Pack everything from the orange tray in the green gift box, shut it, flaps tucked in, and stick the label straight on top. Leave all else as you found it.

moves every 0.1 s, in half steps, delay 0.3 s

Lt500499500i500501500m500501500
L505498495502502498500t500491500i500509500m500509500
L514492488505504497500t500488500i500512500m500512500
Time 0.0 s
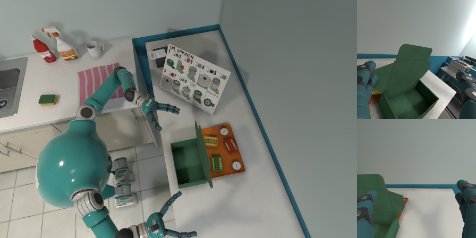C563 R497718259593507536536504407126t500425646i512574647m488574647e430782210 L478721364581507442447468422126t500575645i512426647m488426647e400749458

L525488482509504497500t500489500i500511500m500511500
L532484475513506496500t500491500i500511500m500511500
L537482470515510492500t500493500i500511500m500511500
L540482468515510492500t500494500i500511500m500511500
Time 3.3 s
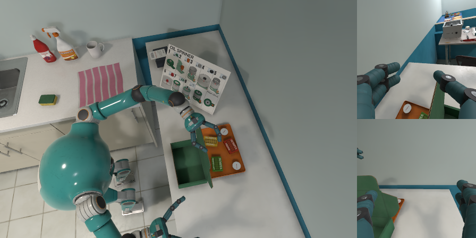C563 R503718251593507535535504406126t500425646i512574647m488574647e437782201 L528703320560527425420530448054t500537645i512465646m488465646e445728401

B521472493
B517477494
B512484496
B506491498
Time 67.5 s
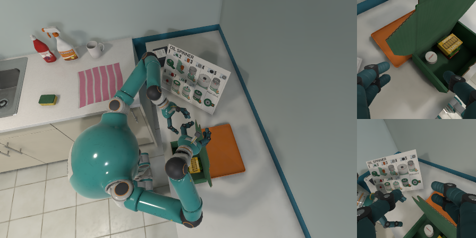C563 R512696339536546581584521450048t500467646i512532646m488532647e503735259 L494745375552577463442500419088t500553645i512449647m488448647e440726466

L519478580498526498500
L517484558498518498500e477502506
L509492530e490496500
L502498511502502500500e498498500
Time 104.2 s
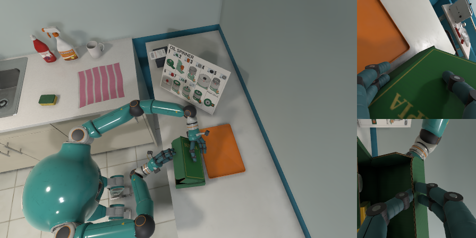C563 R481757333584466542464407495000t500491645i512505646m488509646e454738248 L515765332520561423452438438087t500552646i512450647m488446647e432744393

hold
R506508501499502508500t500511494i500492496m500490496e500496500 Lm500508500
R506508503499504516500t500501500i500499500m500499500e498492502 Lt500500499m500508500
R504508503499504520500t500498500i500501500m500501500 Lm500508500
R504508501499504520500t500498500i500502500m500502500 L496500499500500502500m500508501
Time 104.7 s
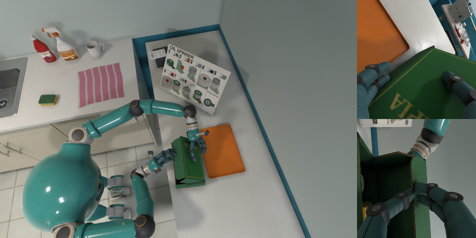C563 R482757333584466542464407496000t500491645i512505646m488510646e454738249 L515766332520561423452438438087t500552646i512450647m488447646e432744393

R502512500498506524500t500497499i500503500m500503500 L496506499500502502500m500509501
R502506500497506530500t500493499i500509499m500506499 L496502497
R500506502496506534500t500483499i500517499m500514499e498486498 Lt500500501
R498506502496506534500t500485500i500517500m500514499 L496502497500502500500
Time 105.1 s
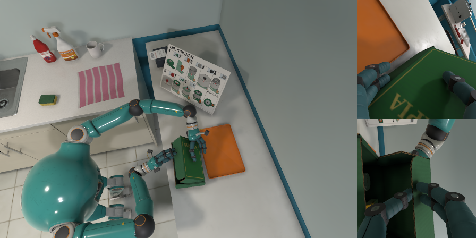C563 R482759333589477539476403497008t500487646i512509646m488515647e453737249 L515765333519561423452438439086t500552645i512450647m488449646e432743392

R498504502496508534500t500491500i500511501m500512499 L496502497
R500504500496508536500t500498500i500504501m500508500 L496502497500502498500
R498506500496506536500t500501500e498488498 L496502497500502498500m500505500e499502504
R498506500496506536500m500500501 L496504497500502498500
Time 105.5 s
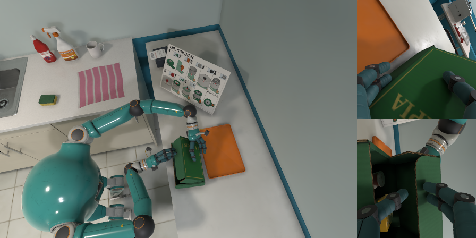C563 R482760334594499534499400500037t500473645i512524646m488529646e453735248 L515765333519561423451438439086t500553646i512450647m488451647e432743392

R498506500494508536500m500498501 L496504497501504496500t500499500m500504500
R496506499494508536500m500496501 L496504497501504496500
R496508499494506536500m500494501 L496504497501502494500m500503500
R498506500493506533500m500493501e497490504 L496504499501502494500
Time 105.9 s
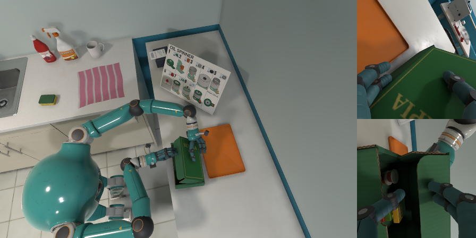C563 R481761334593524529524403503041t500473645i512527647m488535646e453733248 L515766332519561423449439439085t500553646i512450647m488451647e432744393

R498506500493506531500m500493501 L496504499501502494500m500503500
R498508502495504530500m500494501 L496504499499500492500m500503500
R498510502495504530500 L494504499500500490500m500502500
R498508502493504527500 L496504497502500490500
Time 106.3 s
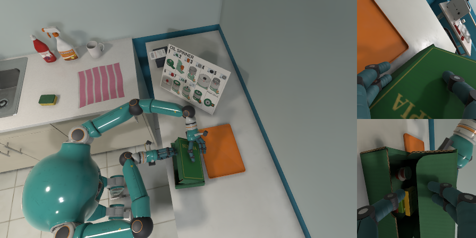C563 R479763333586547522547412505038t500473645i512526647m488530646e452731249 L514766332520560423445442440085t500552646i512450647m488450647e430744395

R498506500495502519500 L496504497501500492500
R500504500498500510500 Lm500501500
Rm500503501 Lt500501500
Rm500504501
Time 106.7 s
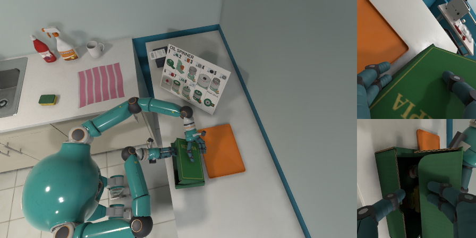C563 R478764333576563517563423507035t500473645i512526647m488524646e452731251 L513766332525559423441447439085t500552646i512450647m488450647e428745399

Rm500505501
R500504500m500506501e498494500 L500504500501500496500
R500510500m500507501 L498506500502500490500m500501501
R500514500500500498500 L496506499502500486500
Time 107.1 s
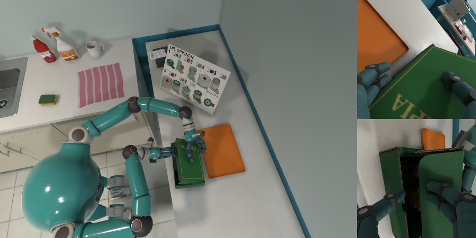C563 R478765333574565517565424507035t500473645i512526647m488523646e452731250 L513766332526559423440447439085t500552646i512450647m488450646e428745399

R500512500m500508501 L494506499503500484500t500500499m500499500
R500514500500500498500m500509501 L494510499503500484500
R500514500499500496500 L494512499503500482500
R498516500499500496500m500510501 L494512501503502482500m500499500
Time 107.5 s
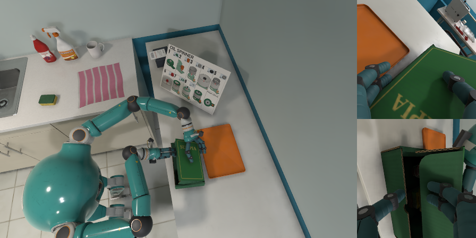C563 R477767333575564517564424507035t500473645i512526647m488524646e452731250 L513767332532557424436453439085t500552646i512450647m488450647e426747403

R498518500499502496500m500511501 L494514501503502482500e483504519
R498514500499502496500 L494512501507502481500t500500501
R498512500501500494500m500511502 L490510498511504480500
R496512499501500494500m500511502 L486512498513506480500
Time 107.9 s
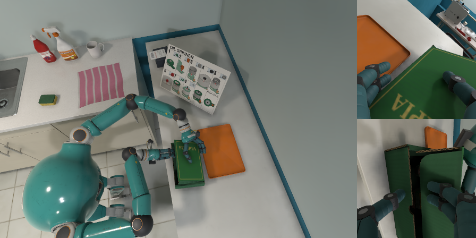C563 R476771333577562516562422507036t500473645i512526647m488525646e452733252 L512767332539553424431462438086t500553645i512450647m488449647e422748407

R496510499 L487510496515506480500
R498508500501500496500m500511502 L488512498515506484500
Rm500512502
Lt500504500
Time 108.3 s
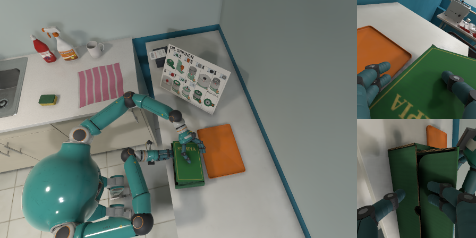C563 R475773333579560516559420507036t500473645i512526647m488526646e452734252 L511767331545552427426477437083t500550646i512450647m488449647e420747410

Rm500513502 Lt500505500
Lt500506500
R498496500m500514502 L494514499507504493500
R490494498 L490514498515504482500t500507499
R482492497m500514502 L490514498520504475500t500507499
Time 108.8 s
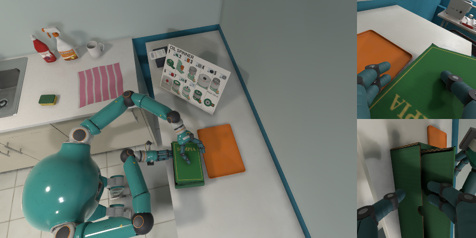C563 R475774333579559516558419506036t500473645i512526647m488526646e453735253 L510767331547552428425481437083t500549646i512450647m488449647e419747411

R478490498 L494514499521504473500
R478490498 L496514497521504471500t500507499
R476492498m500501500 L498510498521502471500t500506499
R478490498m500490499 L500506498518500475500
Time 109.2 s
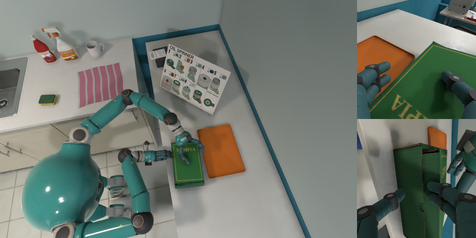C563 R471773332580558516558419506040t500473645i512526647m488534648e452734253 L510768331554551433423499437085t500552646i512450647m488449647e417746413

R482488499m500488499e495478503 L500504498516498476500
R488490500e493472503 L500508498513498480500t500501500
R492494499m500495499e494474501 L502514498509498485500t500500501e495496503
Re496484501 L504518501506500491500t500499501
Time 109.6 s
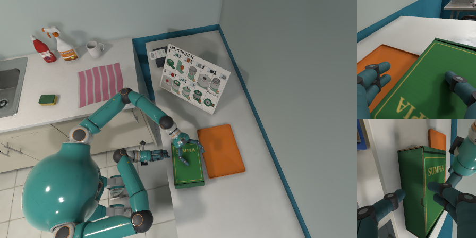C563 R466770332580558516558419506039t500473645i512526647m488531647e452732255 L510767331564547439425522438090t500556645i512450647m488449647e415743414

L506520501507500495500t500498501
Lt500498501
R502500500 Lt500498501
Lt500498501
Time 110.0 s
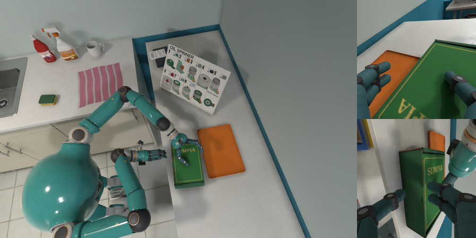C563 R465770332580558516558419507036t500473645i512526647m488526646e451728255 L509767331567544440426529439089t500555645i512450647m488449647e414742415

Lt500498501
Lt500498501
R504502501 Lt500497501
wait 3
R514496476505504507500t500505500i500495500m500495500 L508498503t500491500i500508500m500508500
R525490449512508512500 L507476505t500487500i500511500m500511500
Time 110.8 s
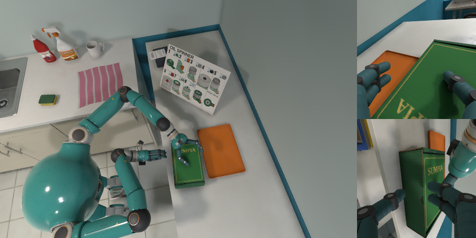C563 R465769332580558516558419506036t500473645i512526647m488526646e451728255 L509767330567544440426528439087t500553646i512450647m488449647e414742415

R530488428519510517500t500505500i500495500 L502456512i500511500m500511500
R532484418523514520500t500505500i500495500m500495500e505508393 L489454529i500512500m500512500
R532484416523516520500t500505500i500495500m500495500e498508390 L476468557505498497500t500496500i500512500m500512500
R533486420523516522500t500505500i500495500e491512393 L466482582509498497500t500495500i500512500m500512500
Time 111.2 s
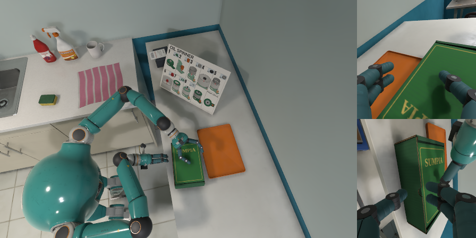C563 R469768323575563517565424497027t500477645i512521647m488522646e453730242 L510762332567545441427530439067t500542646i512458647m488458647e414740415

R533488420523516522500t500505500i500495500m500495500e483510396 L460488593517496497500t500489500i500512500m500512500
R533488422523514522500t500505500i500495500m500495500e475510403 L460490593523494496500t500488500i500507500m500511500
R531488424523514522500t500505500i500495500e471512408 L459492591527494496500t500488500i500506500m500506500
R532484426525516520500t500505500i500495500m500495500e466510413 L458488592529494497500t500498499i500502499m500502499
